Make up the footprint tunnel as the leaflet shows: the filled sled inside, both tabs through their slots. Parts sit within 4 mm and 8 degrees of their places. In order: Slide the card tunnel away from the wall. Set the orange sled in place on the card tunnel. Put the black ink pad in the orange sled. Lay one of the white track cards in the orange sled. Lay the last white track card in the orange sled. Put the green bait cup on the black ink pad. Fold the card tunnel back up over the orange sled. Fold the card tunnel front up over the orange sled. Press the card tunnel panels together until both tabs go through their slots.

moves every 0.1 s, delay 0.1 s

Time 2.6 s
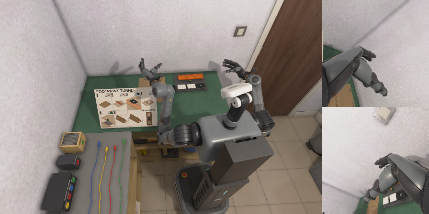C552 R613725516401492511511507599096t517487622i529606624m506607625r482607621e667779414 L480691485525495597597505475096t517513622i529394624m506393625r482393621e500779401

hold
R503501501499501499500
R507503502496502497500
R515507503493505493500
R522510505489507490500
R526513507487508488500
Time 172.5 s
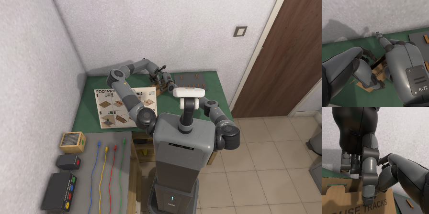C552 R493771539455565561500431573074t516483619i529604624m506544575r487540566e574738430 L488773522533593483547469418048t517498624i527411624m506456575r487460567e431686445

L501501499i500500501
R500500499 L502501498
R501500499 L502501498
R501500499 L501501499
L501501499
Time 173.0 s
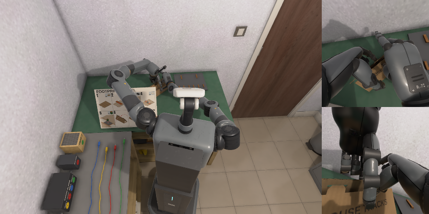C552 R493771538455565561500431573074t516483619i529604624m506544575r487540566e575738430 L489773522533593484547469418049t517498624i527410625m506456575r487460567e432686445

hold
hold
hold
R501500499 L502501498
R502500499e504497502 L503502497
R502500498 L503503497
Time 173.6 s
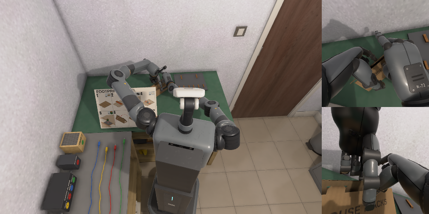C552 R494771538455565561500431573074t517483619i529604624m506544575r487540566e576737430 L489774521533593483547469418049t517498624i527410625m506456575r487460567e432686445

L503503497
R501500499 L502503497
R501501499 L502503498
L502503498
L502503498i500501500
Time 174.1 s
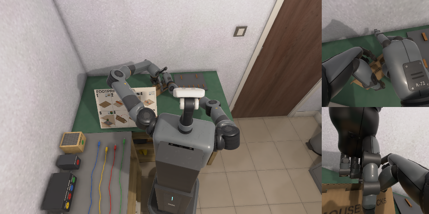C552 R494772537455565561500431573074t517483619i529604624m506544575r487540566e577737430 L490775520533593484547469417049t517498624i528409625m506456575r487460567e432686445

hold
L501503499i500502500
hold
Li500503500
R501500500 L501501499t500503500i500500501
R503497497 L499499501t500509500i501493501
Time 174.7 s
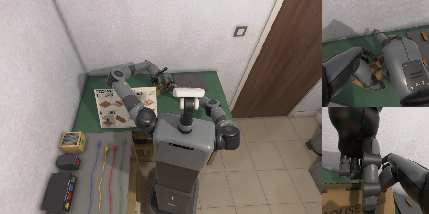C552 R494771537455565561500431573074t517483619i529604624m506544575r487540566e578737430 L491775520533593484547469417050t517498624i528408625m506456575r487460567e432687445

R507493494 L497495503t500513498i501487499
R515487491t500502502 L495486504t500511498i501487498
R522481488t500503503 L494478503i501493498
R528478487t500503502 L492472500i500498500
R532477488e541486498 L490468497
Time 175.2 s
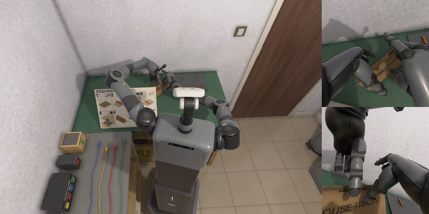C552 R503764532455565562500431573071t517486622i529604624m506544575r487540566e593735430 L488767521533593483547469418072t517513622i529394623m506456575r487460567e429685442

R534477489e541483496 L488467494
R534478490e539484493 L486467492
R534479490e536485491 L486470490
R532480491e532486490 L488472490
R526485493e525488491 L491479492
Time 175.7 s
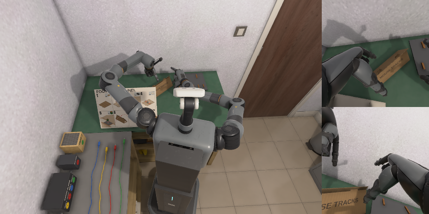C552 R522752526455564562501431572070t517487622i529604624m506544575r487540566e614726425 L481749517533593484547469417071t517513622i529396624m506456575r487460567e423681434

R518490496 L494486496
R508495498 L497493499
hold
hold
hold
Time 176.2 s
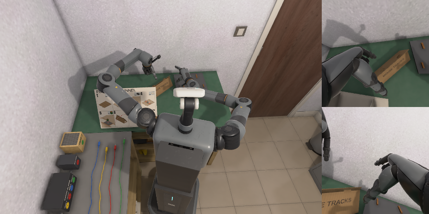C552 R526749525455565562500431572070t517487622i529604624m506544575r487540566e618724423 L479746516533593483547469418071t517513622i529396624m506456575r487460567e421680432

L500500499
hold
hold
hold
hold
hold
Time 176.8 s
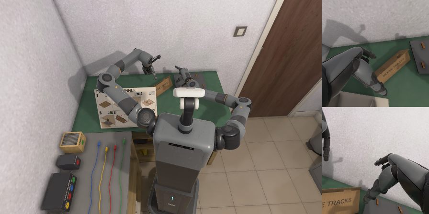C552 R526749524455565562500431572070t517487622i529604624m506544575r487540566e618724423 L479746516533593483547469418071t517513622i529396624m506456575r487460567e421680432

hold
hold
hold
hold
hold
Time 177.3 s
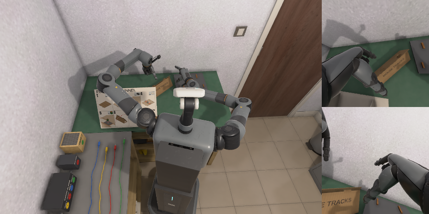C552 R526749524455565562500431572070t517487622i529604624m506544575r487540566e618724423 L479746516533593483547469418071t517513622i529396624m506456575r487460567e421680432

done
